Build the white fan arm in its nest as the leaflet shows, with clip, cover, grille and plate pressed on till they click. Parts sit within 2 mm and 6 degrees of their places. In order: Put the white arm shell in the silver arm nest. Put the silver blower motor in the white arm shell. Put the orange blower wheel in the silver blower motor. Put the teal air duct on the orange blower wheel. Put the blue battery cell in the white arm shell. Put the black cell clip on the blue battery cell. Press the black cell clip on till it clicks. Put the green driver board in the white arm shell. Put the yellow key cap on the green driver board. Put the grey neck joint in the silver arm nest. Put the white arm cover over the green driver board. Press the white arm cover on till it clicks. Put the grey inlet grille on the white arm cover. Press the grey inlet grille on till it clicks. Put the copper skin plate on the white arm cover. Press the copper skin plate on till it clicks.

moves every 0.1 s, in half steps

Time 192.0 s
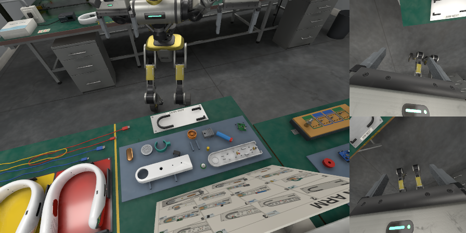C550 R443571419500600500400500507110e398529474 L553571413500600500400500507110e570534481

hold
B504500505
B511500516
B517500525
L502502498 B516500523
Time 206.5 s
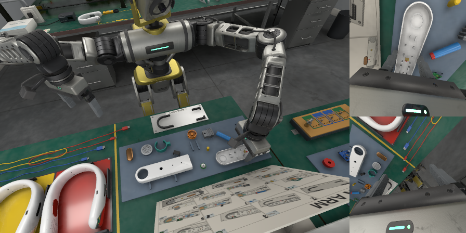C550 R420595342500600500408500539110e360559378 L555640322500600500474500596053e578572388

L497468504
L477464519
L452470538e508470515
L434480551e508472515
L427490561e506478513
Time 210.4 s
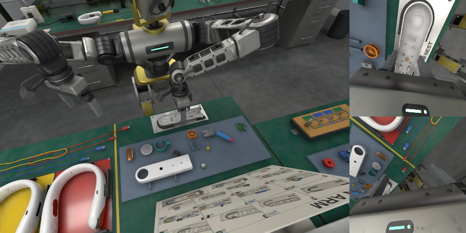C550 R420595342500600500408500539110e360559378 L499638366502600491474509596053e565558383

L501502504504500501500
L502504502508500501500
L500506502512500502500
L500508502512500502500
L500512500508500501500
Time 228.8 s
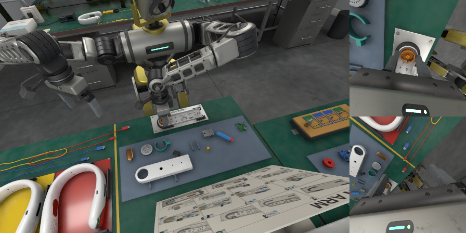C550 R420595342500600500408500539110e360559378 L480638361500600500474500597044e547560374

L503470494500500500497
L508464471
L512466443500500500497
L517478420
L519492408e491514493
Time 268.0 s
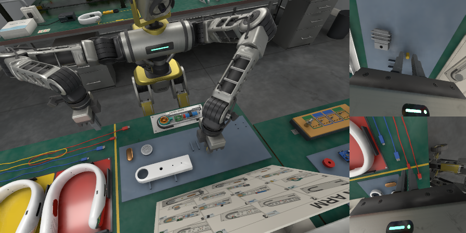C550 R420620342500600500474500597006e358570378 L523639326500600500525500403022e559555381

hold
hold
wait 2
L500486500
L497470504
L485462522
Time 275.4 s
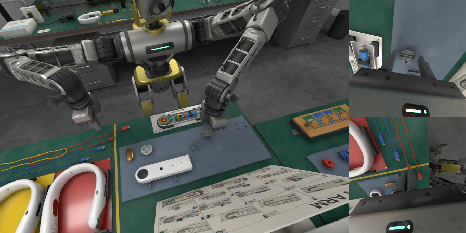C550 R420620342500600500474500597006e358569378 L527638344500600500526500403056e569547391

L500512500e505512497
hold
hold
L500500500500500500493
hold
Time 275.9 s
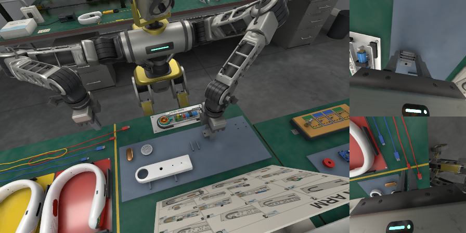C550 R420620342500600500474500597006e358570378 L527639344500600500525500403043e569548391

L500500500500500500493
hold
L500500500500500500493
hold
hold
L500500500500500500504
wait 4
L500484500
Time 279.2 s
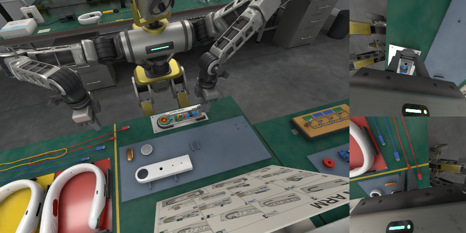C550 R420620342500600500474500597006e358569378 L525633373500600500525500403037e576538405

L500508500
L500510500
L500510500
L500510500
L500510500
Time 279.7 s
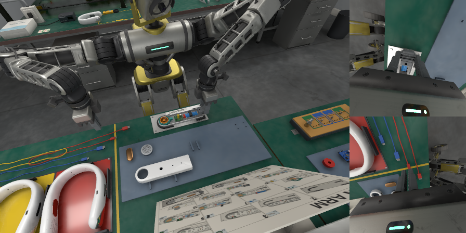C550 R420620342500600500474500597006e358569378 L525635373500600500525500403037e575539404

L500512500
L500512500
L500510500
L500506500
L500504500
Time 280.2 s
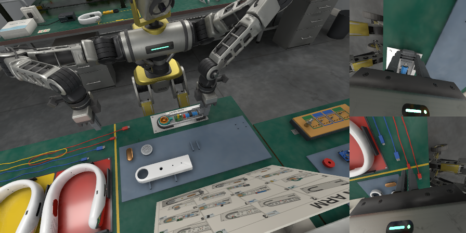C550 R420620342500600500474500597006e358569378 L525638373500600500525500403037e575540402

hold
L500502500
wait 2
L500502500500500500510
L500502500500500500508
hold
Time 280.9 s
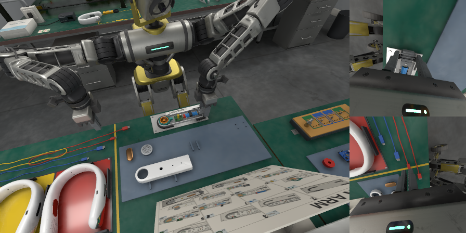C550 R420620342500600500474500597006e358569378 L525639373500600500525500403045e575540402

hold
R509502495500500500505 L500490500
R524504487 L500476500
R548506476500500500512 L512460502
R569508465 L533450507
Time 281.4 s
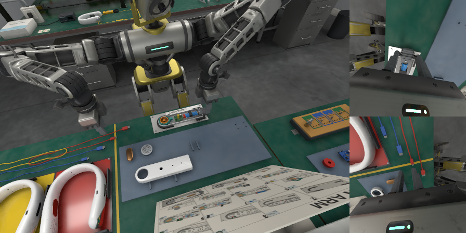C550 R428621338500600500474500597022e362565373 L527632373500600500525500403045e576539405

R587512458500500500512e574446430 L559452512
R595514455498500500500e586452431 L581464515e571534585
R597514453496500499512e590466436 L592476519e585570588
R598512451496500497500 L596482519e579590588
R598512451496500497512 L598484520500502498500e563596585
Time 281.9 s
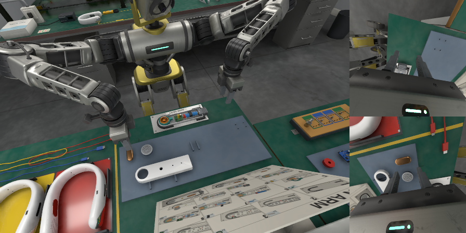C550 R453624326500600498474502596058e385554354 L549624378499600500525500403045e595551429

R598514451494500497500 L598486518e547594581
R598514449494500497512 L597486517e530578575
R598512449 L589486516
R595514453496502499510 L573488514
R589516454494502499500 L552490507
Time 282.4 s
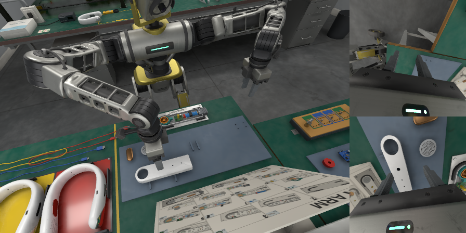C550 R480628313501600495474505597080e412556344 L572620383499600500525500403045e602570448

R570522463 L530494504
R539526479 L512498502
R514522490
R503510496
R500502498498500500503
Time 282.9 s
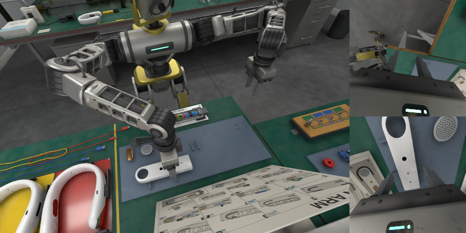C550 R488633309501600494475506597080e423561342 L574620383500600500525500403045e602572450

hold
hold
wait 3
R498512498500500498497
R499524496498500498497
R498528498498500500497
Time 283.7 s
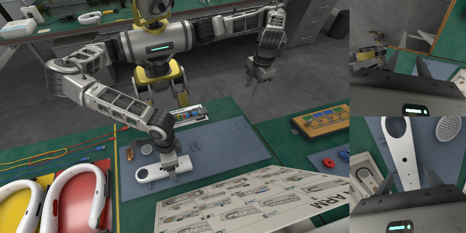C550 R488636308502600493475508596080e423562341 L574620383500600500525500403045e602572449

R500522498
R500512500500500500497
R500504500
R500500500500500500497
hold
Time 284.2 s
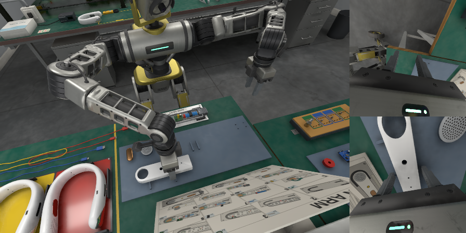C550 R488639308502600492475508596071e423563341 L574620383500600500525500403045e602572449

R500500500500500500497
hold
R500500500500500500497
hold
R500500500500500500497
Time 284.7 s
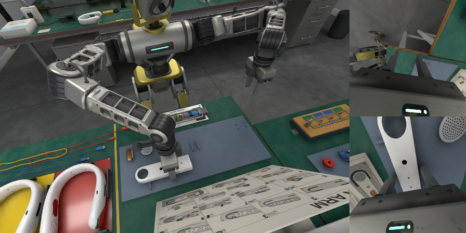C550 R488639308502600492475508596065e423563341 L574620383500600500525500403045e602572449

hold
R500500500500500500497
hold
R500500500500500500497
hold
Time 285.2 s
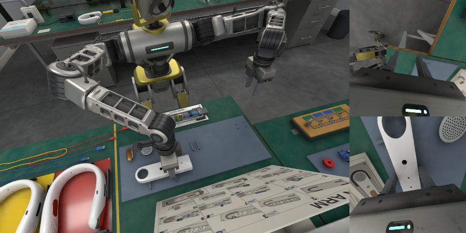C550 R488639308502600492475508596056e423563341 L574620383500600500525500403045e602572449

R500500500500500500497
hold
R500500500500500500497
hold
R500500500500500500497
hold
R500500500500500500497
R500500500500500500497
R500500500500500500497
R500500500500500500497
R500500500500500500497
R500500500500500500497
R500498500500500500497
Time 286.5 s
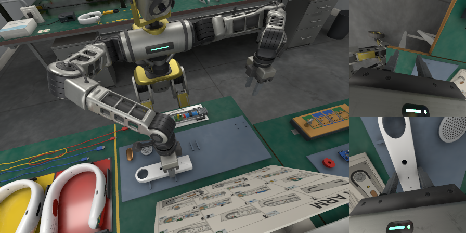C550 R488639308502600492475508596051e423563341 L574620383500600500525500403045e602572449

R500484500502500500497
R501466506506500501497
R508454527508500503497
R519452553508500503497
R530468577508500501497e512466512
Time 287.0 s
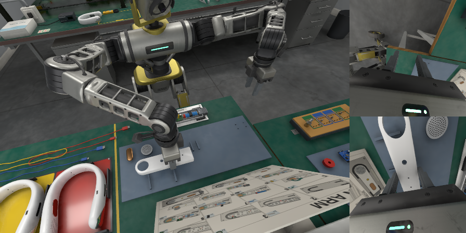C550 R490630314501600497475503597051e424559342 L574620383500600500525500403045e602572449

R534486592506500501497e517470510
R535496598504500503497
R537498598502500500497
R537500598502500500497
R537502598500500500497
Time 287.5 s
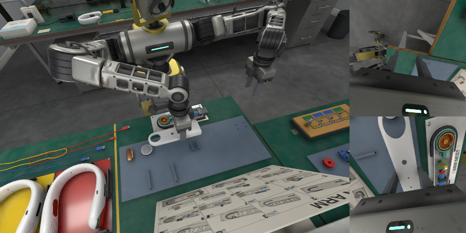C550 R499628340500600500475500597051e430553345 L574620383500600500525500403045e602571449

R536502592500500500497
R531504583500500500497
R522510558502500500497
R512514530502498498497e519498507
R504510513500500498497e508498503
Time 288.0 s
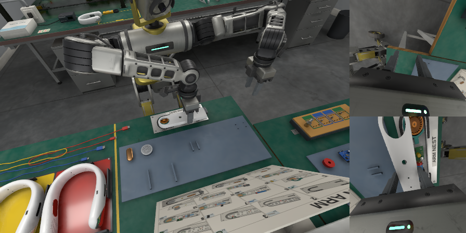C550 R506630359500600500474500597051e439550348 L574620383500600500525500403045e602572449

R501502504500500500497e502500500
R500500500500500500497
R500502498500500500497
R500500498500500500497
R500500500500500500497
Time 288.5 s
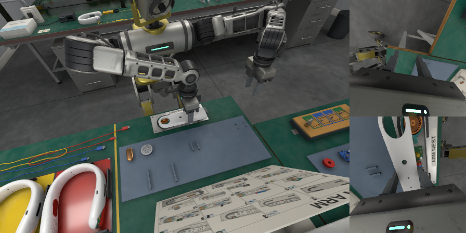C550 R506630359500600500474500597051e439550348 L574620383500600500525500403045e602572449

R500500500500500500497
R500500500500500500497
R500500500500500500497
R500500500500500500497
R500500500500500500497
R500500500500500500497
R500500500500500500497
R500500500500500500497
R500500500500500500497
R500498500500500500497
R500498500500500500497
R500500498500500500497
R500500498500500500497
R500500500500500500497
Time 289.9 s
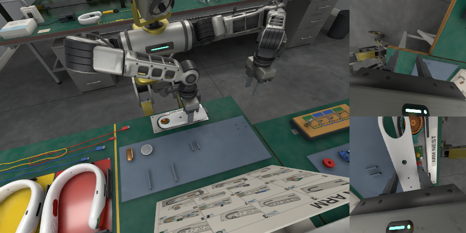C550 R506630359500600500474500597051e439550348 L574620383500600500525500403045e602572449

R500500500500500500497
hold
hold
R500500500500500500497
R500500500500500500497
R500500500500500500497
R500500500500500500497
R500500500500500500497
R500500502500500500497
R500500502500500500497
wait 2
R500500498500500500497
R500500498500500500497
R500500500500500500497
R500500500500500500497
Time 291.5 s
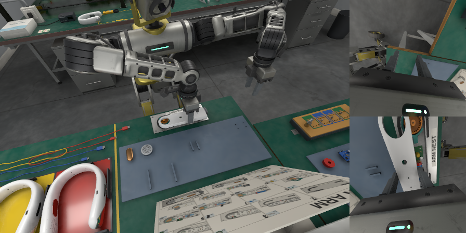C550 R506631359500600500474500597051e439550348 L574620383500600500525500403045e602572449

R498500502502500500500
R496500514506500501500
R492500525512498504497
R489506533510498503500
R490512531506500501500
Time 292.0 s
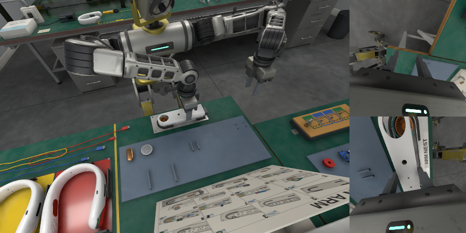C550 R504631365498600506474494596051e439551347 L574620383500600500525500403045e602572449

R495516522
R496516512
R499514506
R500510500
R500508498
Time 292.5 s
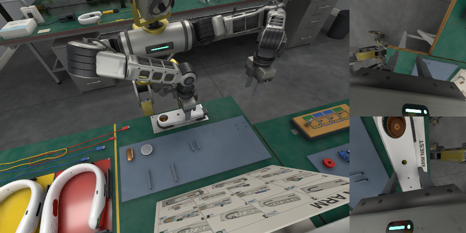C550 R503635367498600507474493596053e439553347 L574620383500600500525500403045e602572449

R500506500500500500506
hold
R500504502
R500506502496500499506
R500506500490500497500
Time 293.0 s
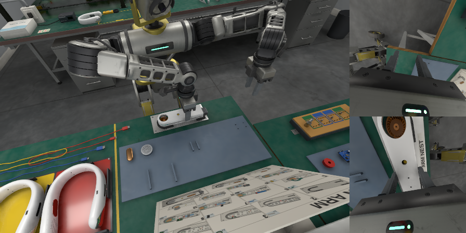C550 R503635367498600505474495596054e440553347 L574620383500600500525500403045e602572449

R500510500490500497500
R500512500492500497500
R500510498496500497506
hold
hold
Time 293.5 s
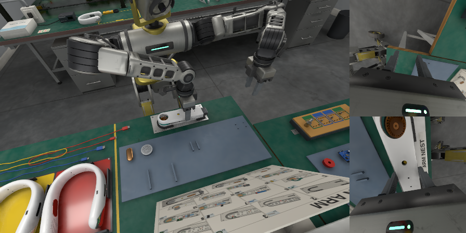C550 R504636367500600501474500597054e441551348 L574620383500600500525500403045e602572449

hold
R500492500
R501476496
R504470482
R509476467e495492503
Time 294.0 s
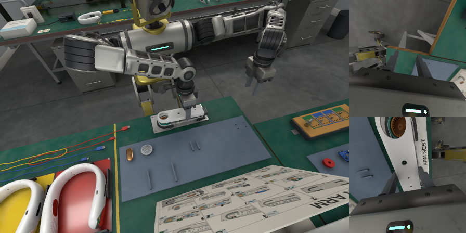C550 R504631365500600501474500597054e439550348 L574620383500600500525500403045e602572449

R509488461e500500500
R509496467
R505500480
hold
R500500500498500500500
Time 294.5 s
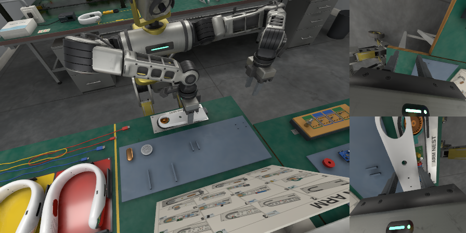C550 R506630359500600500474500597054e439550348 L574620383500600500525500403045e602572449

R500500500
hold
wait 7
R498500514508500497500
R494502529515500492500
R491506535513500492500
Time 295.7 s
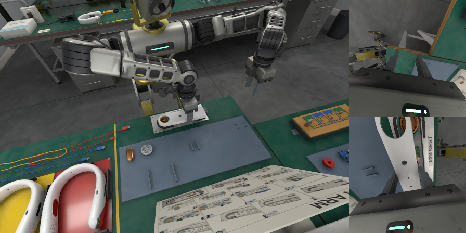C550 R505631362503600505474496596054e437551347 L574620383500600500525500403045e602572449

R491512533
R493518523
R496518512502500500500
R499514504
R500510500
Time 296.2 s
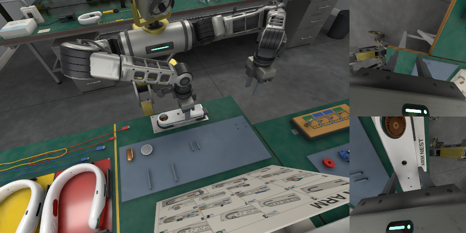C550 R504634367505599509474493596054e436553346 L574620383500600500525500403045e602572449

R500508500
hold
R500504502
hold
R500504502494500497500
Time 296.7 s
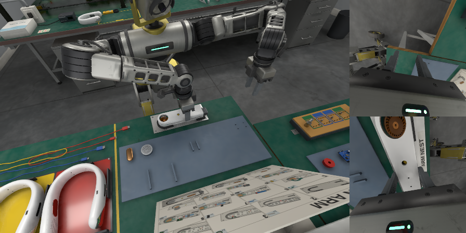C550 R504635367504600509474493596054e436553346 L574620383500600500525500403045e602572449

R500506502490500497500
R500510502490500497500
R500512500494500497500
hold
R500508498498500500500
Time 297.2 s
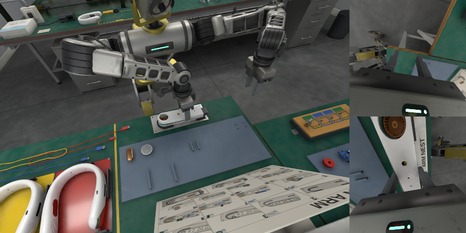C550 R504636367507600502474500597054e437551347 L574620383500600500525500403045e602572449

hold
hold
R498492500
R499478496
R505470480
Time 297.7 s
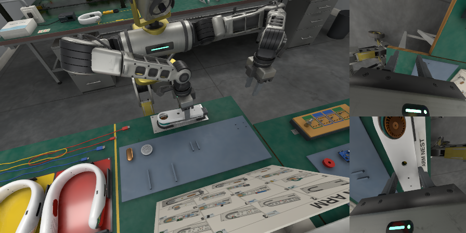C550 R504634367507600502474500597054e437550347 L574620383500600500525500403045e602572449

R509476467
R511488463
R509496467
R505498480
hold
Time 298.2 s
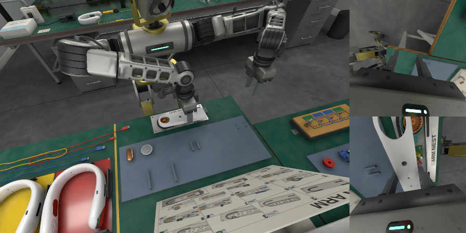C550 R506630359507600502474500597054e435551347 L574620383500600500525500403045e602572449

R500500500
hold
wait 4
R498500514509500495500
R494502527515500492500
R491508533513500494500e484504496
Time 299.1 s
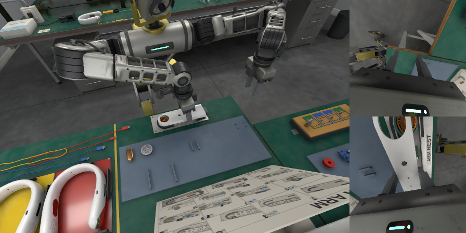C550 R505631363510599508474495596054e433553345 L574620383500600500525500403045e602572449

R491514533506500497500e494500499
R495516523e502500500
R496516512
R499514504
R500512500
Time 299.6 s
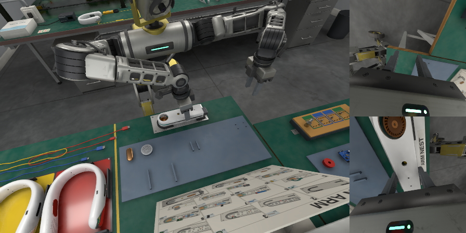C550 R504635367511599510474493596054e433553345 L574620383500600500525500403045e602572449

R500508498
R500504500
hold
R498504502
R500506502496500497500
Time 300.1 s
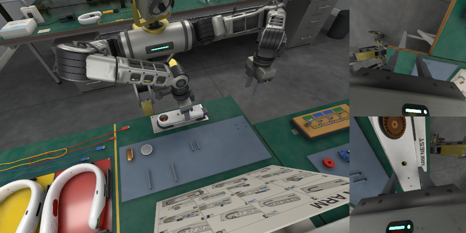C550 R504635367511599510474494596054e433553345 L574620383500600500525500403045e602572449

R500506502492500497500
R500510500492500497500
R500512500492500497500
hold
hold
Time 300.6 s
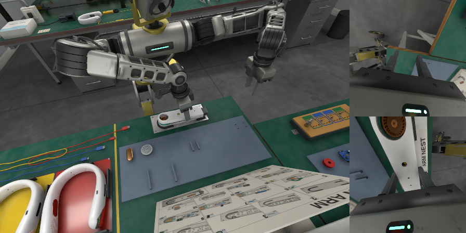C550 R504636367514599504474500597054e434551346 L574620383500600500525500403045e602572449

hold
R498492500
R500478498
R506470483
R509476467
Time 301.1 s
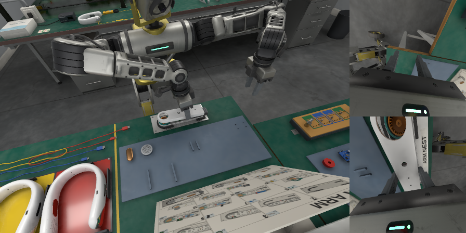C550 R505632365513599504474500597054e433550347 L574620383500600500525500403045e602572449

R509488461
R509496467
R505498480
R501500494
hold
hold
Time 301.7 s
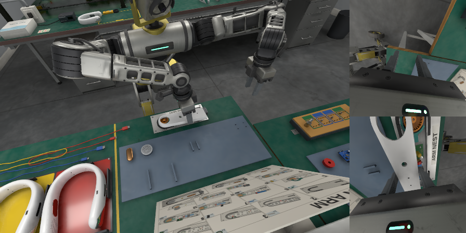C550 R506631359513599504474500597054e432552346 L574620383500600500525500403045e602572449

hold
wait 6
R498500514507500495500
R494502527515500492500
R491506533513500494500
R491512533506500497500
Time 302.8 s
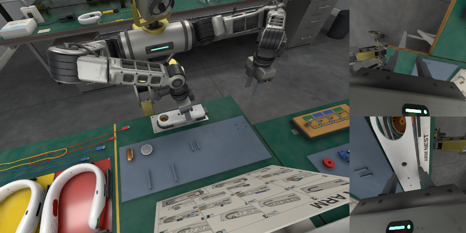C550 R505632365517598511474494596054e429554344 L574620383500600500525500403045e602572449

R495516523
R497518510
R497516504
R500510500
R500506500
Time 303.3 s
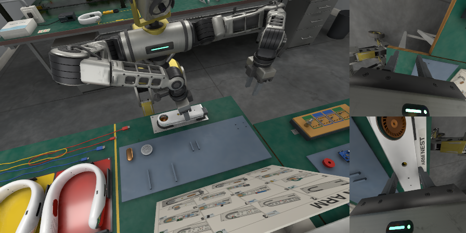C550 R504635367518598512474493596054e429555344 L574620383500600500525500403045e602572449

R500506500
hold
R500504502
R500506502496500497500
R500506502492500497500e505484507
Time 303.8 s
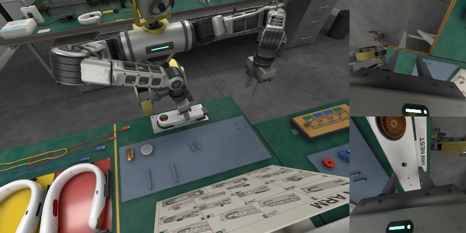C550 R504636367518598510474495596054e429555344 L574620383500600500525500403045e602572449

R500508500490500497500
R500510500492500497500
R500510500
hold
hold
